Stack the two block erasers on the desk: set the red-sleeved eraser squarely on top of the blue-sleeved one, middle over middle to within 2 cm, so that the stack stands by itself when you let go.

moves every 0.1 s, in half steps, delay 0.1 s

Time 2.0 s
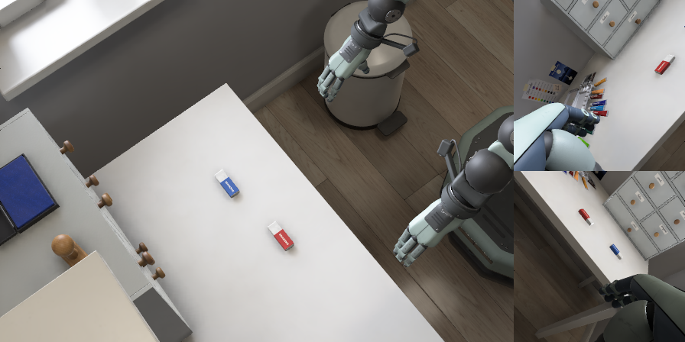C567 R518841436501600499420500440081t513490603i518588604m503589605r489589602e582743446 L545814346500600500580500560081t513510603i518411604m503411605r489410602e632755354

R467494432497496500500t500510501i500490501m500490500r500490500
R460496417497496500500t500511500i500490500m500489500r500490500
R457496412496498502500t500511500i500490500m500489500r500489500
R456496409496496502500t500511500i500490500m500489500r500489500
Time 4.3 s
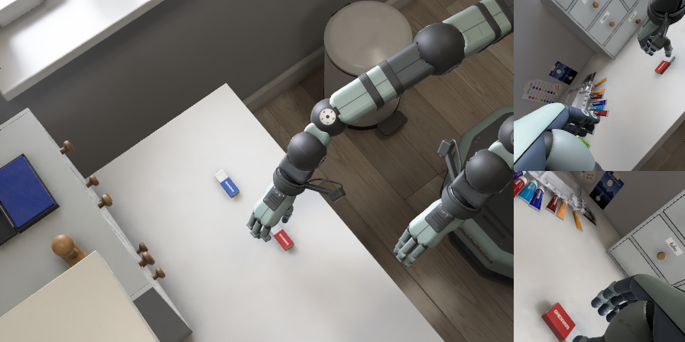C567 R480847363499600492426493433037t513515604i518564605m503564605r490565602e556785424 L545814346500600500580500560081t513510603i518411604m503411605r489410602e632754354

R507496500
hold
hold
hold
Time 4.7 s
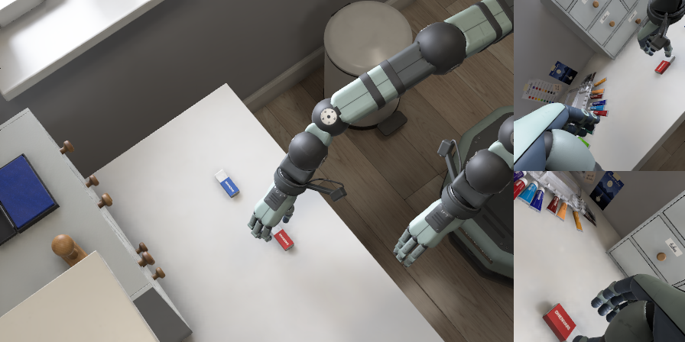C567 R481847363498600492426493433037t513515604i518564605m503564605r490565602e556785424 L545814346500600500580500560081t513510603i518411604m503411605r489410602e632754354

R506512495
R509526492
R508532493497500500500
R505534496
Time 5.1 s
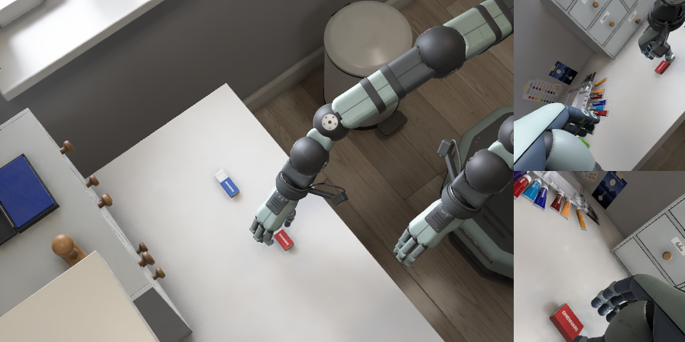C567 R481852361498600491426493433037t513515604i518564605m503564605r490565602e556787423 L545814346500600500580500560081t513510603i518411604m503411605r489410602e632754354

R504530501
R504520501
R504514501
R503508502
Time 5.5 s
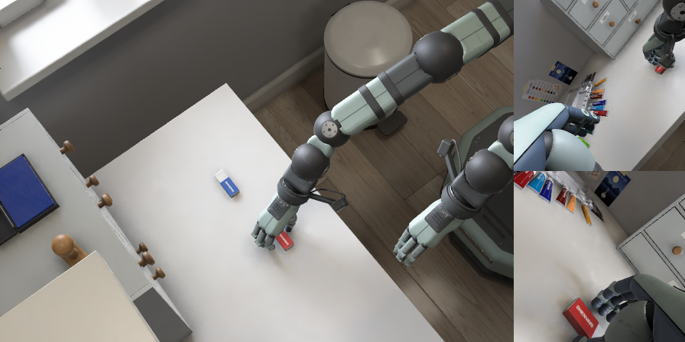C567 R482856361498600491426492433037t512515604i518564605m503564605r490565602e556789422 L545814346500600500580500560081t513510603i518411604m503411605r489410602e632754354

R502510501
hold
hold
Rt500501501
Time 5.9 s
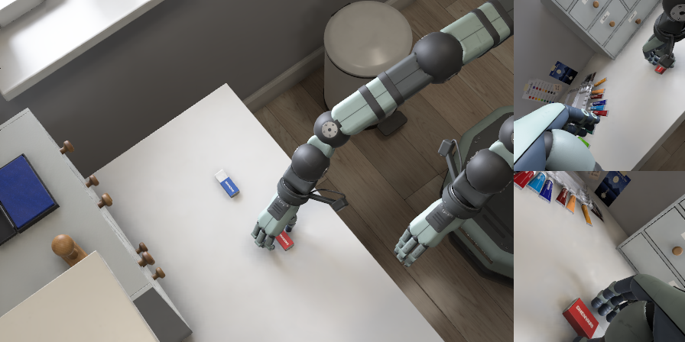C567 R482856361498600491426492433037t513514604i518564605m503564605r490565602e556790422 L545814346500600500580500560081t513510603i518411604m503411605r489410602e632755354

R503508502
R503506502
R503502502t500502500i500498500m500499500r500498500
Rt500505500i500495500m500496500r500495500
Rt500506500i500495500m500496500r500495500
Ri500495500m500496500r500495500
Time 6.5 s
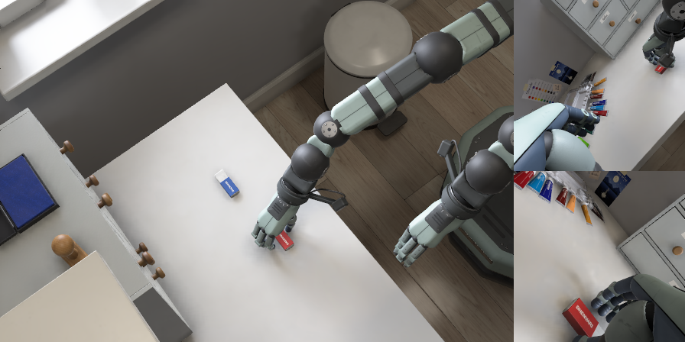C567 R482856361499600491426493433031t513517605i518560605m503561605r490561602e556790422 L545814346500600500580500560081t513510603i518411604m503411605r489410602e632755354

Rt500506500i500495500m500496500r500495500
Rt500506500i500495500m500496501r500495500
Rt500506499i500495500m500496500r500495500
Rt500506499i500495500m500495500r500495500
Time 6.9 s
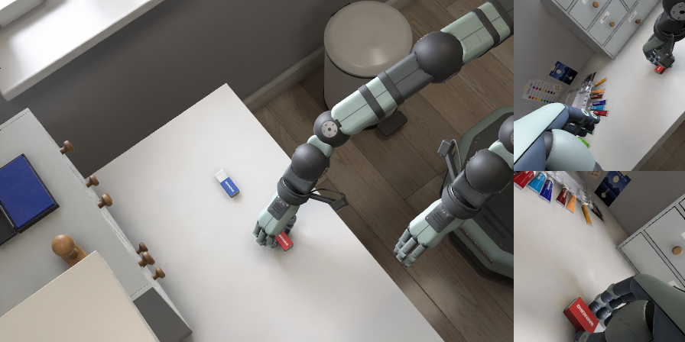C567 R482856361498600491426493433022t513521605i518555605m503557605r490555602e556790422 L545814346500600500580500560081t513510603i518411604m503411605r489410602e632755354

Rt500501500i500499500m500494500r500495500
Rr500494500
Rt500502499i500497499m500500499r500499500
Rt500508498i500494498m500500499r500498499
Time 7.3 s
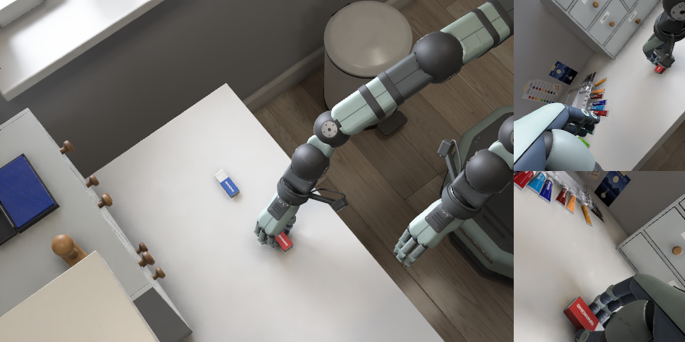C567 R481856361498600491426492433019t513521605i518554606m503552606r489550603e556790422 L545814346500600500580500560081t513510603i518411604m503411605r489410602e632755354

Rt500514497i500491498m500498499r500498499
Rt501517495i499490497m500496498
Rm500496499
hold
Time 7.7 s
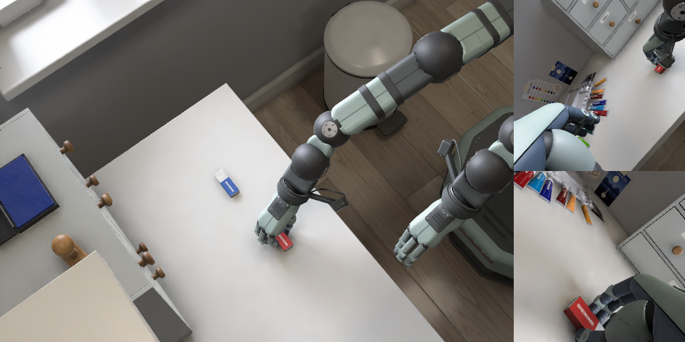C567 R482856361498600491426493433017t513523605i517553606m503552605r489551603e556790422 L545814346500600500580500560081t513510603i518411604m503411605r489410602e632754354

Rt500515496i500490497
hold
hold
R502482504499500502500
R500462507496500505500
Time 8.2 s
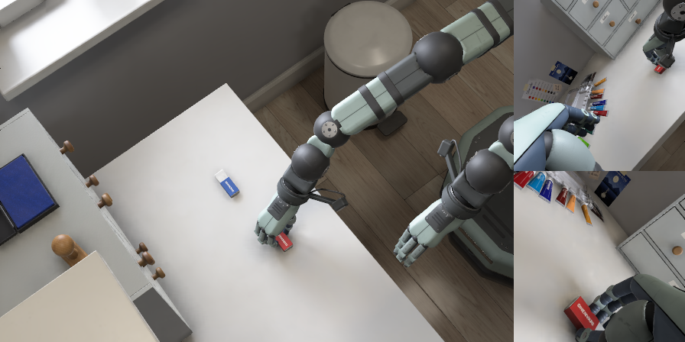C567 R481854361497599490426491433017t513522605i518553606m503552605r489551603e556788422 L545814346501600500580500560081t513510603i518411604m503411605r489410602e632755354

R489442517495500506500
R477434533497500508500
R460440552498500506500
R447452566496500505500
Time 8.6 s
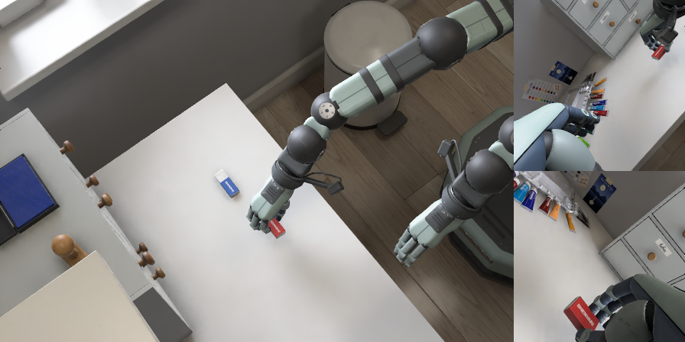C567 R476843368493599488427487433017t513522605i518553606m503552605r489551603e555782427 L545814346500600500580500560081t513510603i518411604m503411605r489410602e632754354

R437466575496500505500
R438480578496500505500
R443492572495498506500
R451498561495498506500
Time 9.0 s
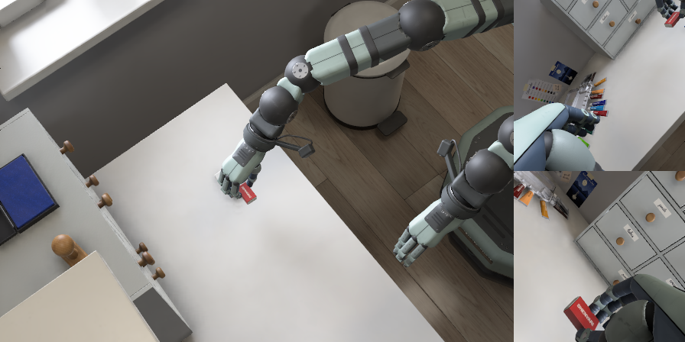C567 R461838384489598484428481433017t513522605i518553606m503552605r489551603e547787439 L545814346500600500580500560081t513510603i518411604m503411605r489410602e632754354

R462502546
R475502533
R489500522
hold
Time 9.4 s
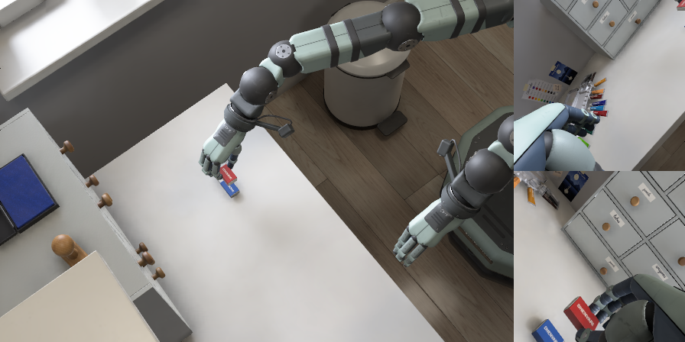C567 R454839392488598483428480434017t513522605i518553606m503552605r489551603e542800446 L545814346501600500580500560081t513510603i518411604m503411605r489410602e632754354

Re500508497
hold
R507500500
R507504500
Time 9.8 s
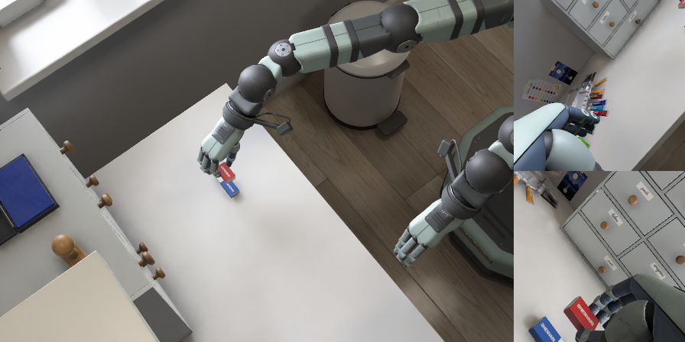C567 R454839392488598483428480434017t513522605i518553606m503552605r489551603e542801446 L545814346500600500580500560081t513510603i518411604m503411605r489410602e632755354

R508520496e500500493
R509540492
R508548493499502502500
R507548498
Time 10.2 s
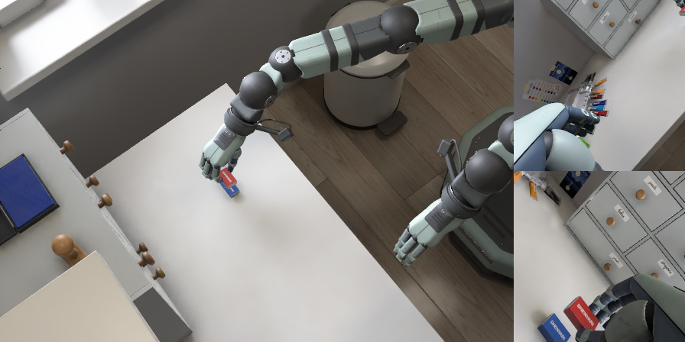C567 R454846391488598483428480434017t513522605i518553606m503552605r489551603e542802445 L545814346500600500580500560081t513510603i518411604m503411605r489410602e632754353

R507536500
R507526500
R507514500
R506506502
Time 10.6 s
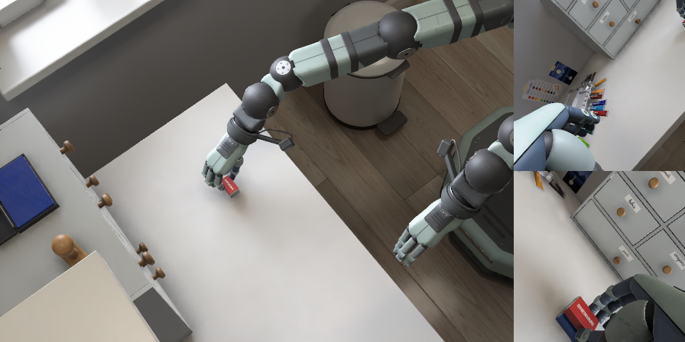C567 R454853390487598483427479434017t513523605i518553606m503552605r489551603e542805444 L545814346500600500580500560081t513510603i518411604m503411605r489410602e632754353

Rt499515495i500491497m500496498r501497499
hold
hold
hold
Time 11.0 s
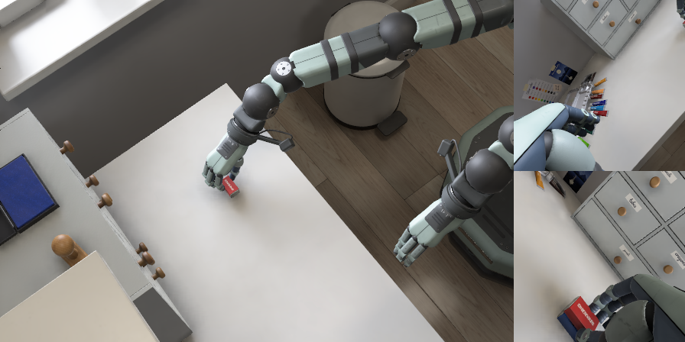C567 R454853390487598483427479434017t513523604i518553606m503552605r490551603e542806444 L545814346500600500580500560081t513510603i518411604m503411605r489410602e632754353

Rt499511497i499493498m500497499r500498499
Rt500504500i500498500m500499500r500499500
Rt500499500i500501500m500501500r500501500
hold
Rt500499500i500501500m500501500r500501500
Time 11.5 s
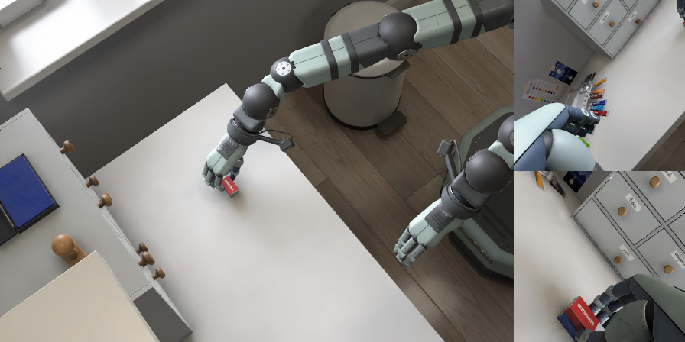C567 R454853390487598483427479434020t513521605i518554606m503553605r490551603e542806444 L545814346500600500580500560081t513510603i518411604m503411605r489410602e632754353

R507498500i500501500m500501500r500501500
R507496500t500497500i500503500m500503500r500503500
Rt500494500i500507500m500507500r500507500
Rt500496500r500509500
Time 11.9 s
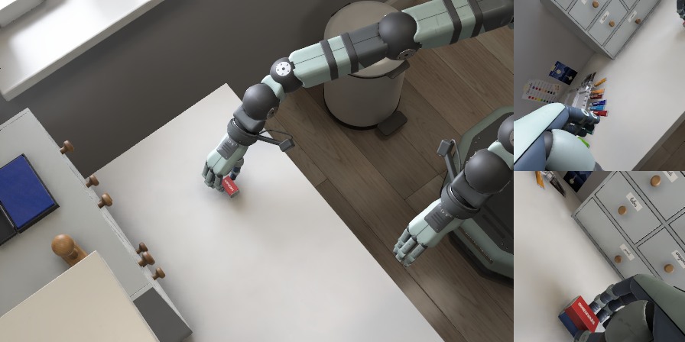C567 R454853390488598483427479434026t513518605i518558606m503556605r490555603e542806444 L545814346500600500580500560081t513510603i518411604m503411605r489410602e632754353

Rt500499500i500503499
hold
hold
R507494500t499500500i500502500m500502500r500501499
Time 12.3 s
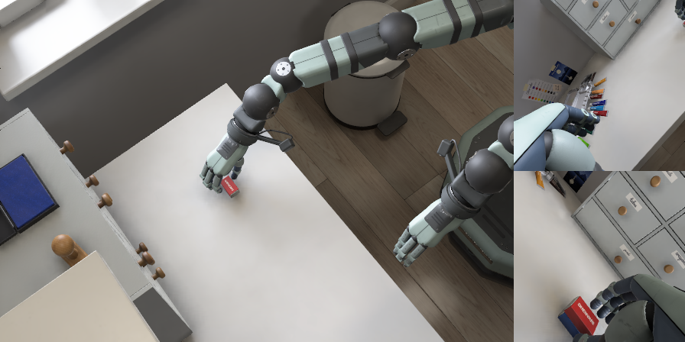C567 R454853390488598483427479434031t513517605i518561605m503561605r490562603e542806444 L545814346500600500580500560081t513510603i518411604m503411605r489410602e632754353

R507480500t500496500i500505500m500505500r500505499
R507462500t500492500i500508500m500508500r500508500
R510440503t500490500i500510500m500510500r500510500
R516424505t500489500i500511500m500511500r500511500
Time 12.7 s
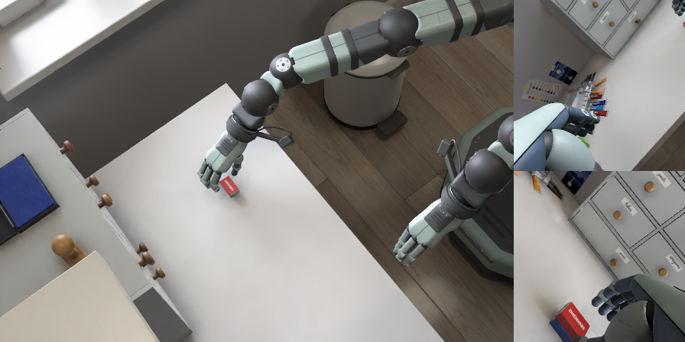C567 R454846390488598483427479434046t513510605i518569605m503568605r490569602e542799444 L545814346501600500580500560081t513510603i518411604m503411605r489410602e632754353

R533422510t500488500i500511500m500512500r500511500
R548426519t500488500i500511500m501512500r500511500
R555440527500502500500t500488500i499508501m501511500r500511500
R558460529t500490499i500509499m500510500r500510500
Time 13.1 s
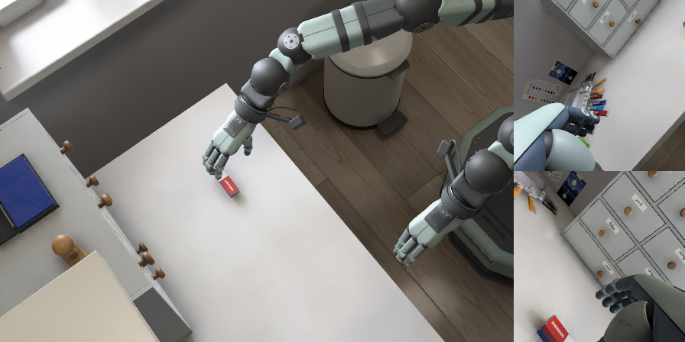C567 R463830394487598483427479435075t513495605i518583605m504583605r490583602e550774443 L545814346500600500580500560081t513510603i518411604m503411605r489410602e632754353

R544480521i500506499
R520494510
hold
hold
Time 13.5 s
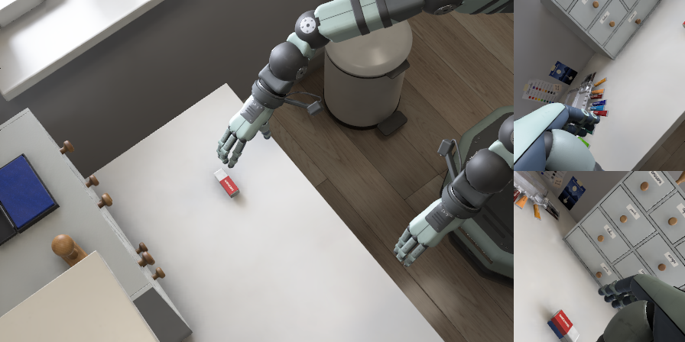C567 R468828397487598483427479435081t513490603i518589604m503589605r489590602e555767443 L545814346501600500580500560081t513510603i518411604m503411605r489410602e632754354

hold
hold
hold
hold
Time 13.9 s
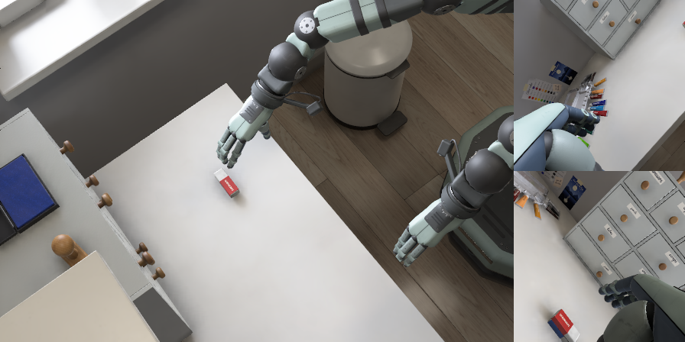C567 R468828397487598483427479435081t513490603i518589604m503589605r489590602e555767443 L545814346500600500580500560081t513510603i518411604m503411605r489410602e632754354

hold
hold
hold
hold
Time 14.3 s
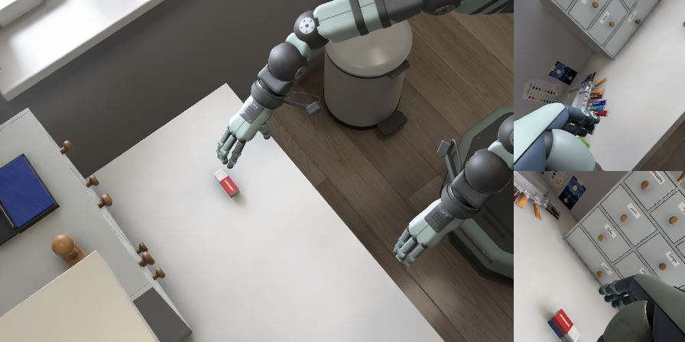C567 R468828397487598483427479435081t513490603i518589604m503589605r489590602e555767443 L545814346500600500580500560081t513510603i518411604m503411605r489410602e632754354

hold
hold
hold
hold
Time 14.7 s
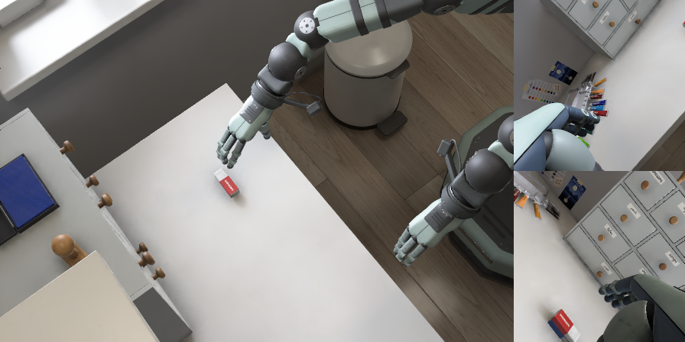C567 R468828397487598483427479435081t513490603i518589604m503589605r489590602e555767443 L545814346500600500580500560081t513510603i518411604m503411605r489410602e632754354

done
